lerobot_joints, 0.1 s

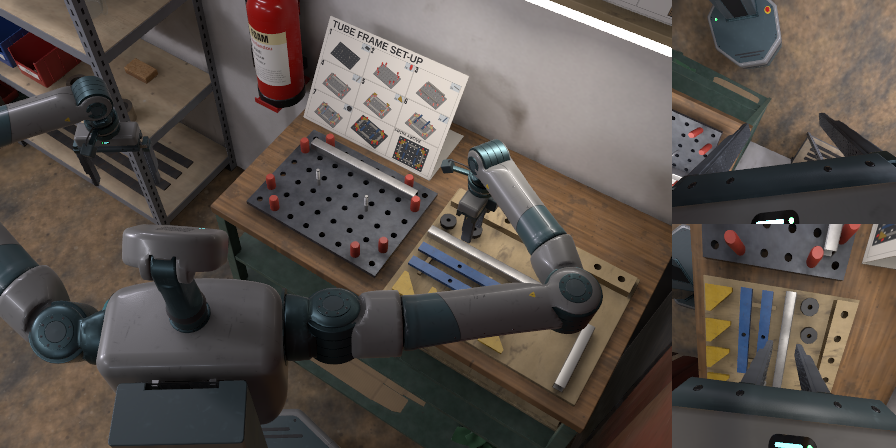R joints 74 89 -72 112 -89 93 -31, 435 -567 119, 0 0 -100, 81 -58 0, 41. L joints 115 47 -102 115 -72 89 -114, 525 236 237, 0 0 -100, 0 100 0, 128. Torso joints 708. Base. Camera -490 -259 1510, 57 1 -82, -2 -100 -2
{"right_j1.pos": 74.4, "right_j2.pos": 89.0, "right_j3.pos": -71.6, "right_j4.pos": 112.1, "right_j5.pos": -89.2, "right_j6.pos": 92.7, "right_j7.pos": -31.2, "right_grip.pos": 32, "left_j1.pos": 115.2, "left_j2.pos": 47.3, "left_j3.pos": -101.6, "left_j4.pos": 115.4, "left_j5.pos": -71.8, "left_j6.pos": 89.3, "left_j7.pos": -113.7, "left_grip.pos": 100, "t1.pos": 708.5, "forward.pos": 0.0, "left.pos": 0.0, "turn_left.pos": 0.0}

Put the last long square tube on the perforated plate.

{"right_j1.pos": 72.6, "right_j2.pos": 93.0, "right_j3.pos": -72.7, "right_j4.pos": 111.0, "right_j5.pos": -89.2, "right_j6.pos": 89.6, "right_j7.pos": -36.0, "right_grip.pos": 32, "left_j1.pos": 115.2, "left_j2.pos": 47.3, "left_j3.pos": -101.6, "left_j4.pos": 115.5, "left_j5.pos": -71.7, "left_j6.pos": 89.3, "left_j7.pos": -113.6, "left_grip.pos": 100, "t1.pos": 708.4, "forward.pos": 0.0, "left.pos": 0.0, "turn_left.pos": 0.0}
